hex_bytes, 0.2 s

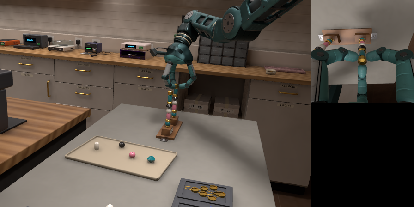R 90 245 1098, 0 100 0, 71 0 70, 19, tips 0 -18 136, 15 9 137, -15 9 136. Camera 1265, 2 27 96, 100 -6 0

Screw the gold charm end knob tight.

7FE7FC7FE7F57FC83BEFF80081A8007E97F47F38197F3800
